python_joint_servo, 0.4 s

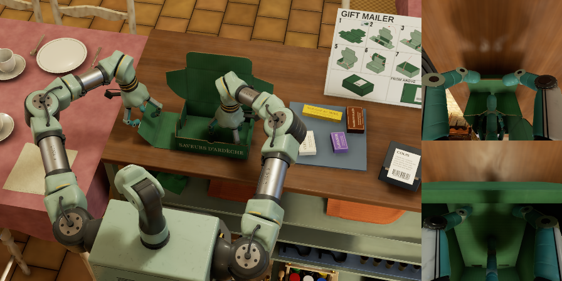R joints 105 9 -121 67 -88 83 54, 589 -64 17, 0 0 -100, -88 47 0, 80, tips 0 -48 147, 42 25 146, -42 24 147. L joints 104 37 -110 77 -91 87 41, 581 216 62, 1 -23 -97, 85 51 -11, 43, tips 0 29 131, 30 -12 132, -24 -14 132. Torso joints 293. Base. Camera -602 -294 1555, 60 15 -79, 21 -98 -3
right.servo_j([1.825, 0.165, -2.115, 1.177, -1.536, 1.454, 0.936])
right.gripper.move(0.080)
right.move_thumb(0.000, -0.048, 0.147)
right.move_index(0.042, 0.025, 0.146)
right.move_middle(-0.042, 0.024, 0.147)
left.servo_j([1.823, 0.644, -1.922, 1.348, -1.589, 1.521, 0.723])
left.gripper.move(0.043)
left.move_thumb(0.000, 0.029, 0.131)
left.move_index(0.030, -0.012, 0.132)
left.move_middle(-0.024, -0.014, 0.132)
torso.move(0.293)
base.move(0.000, 0.000, 0.000)

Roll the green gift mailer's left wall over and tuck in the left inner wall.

right.servo_j([1.793, 0.153, -2.124, 1.177, -1.550, 1.421, 0.970])
right.gripper.move(0.088)
right.move_thumb(0.000, -0.047, 0.147)
right.move_index(0.032, 0.026, 0.147)
right.move_middle(-0.059, 0.032, 0.147)
left.servo_j([1.772, 0.675, -1.926, 1.329, -1.588, 1.485, 0.682])
left.gripper.move(0.039)
left.move_thumb(0.000, 0.028, 0.132)
left.move_index(0.023, -0.013, 0.131)
left.move_middle(-0.023, -0.014, 0.131)
torso.move(0.292)
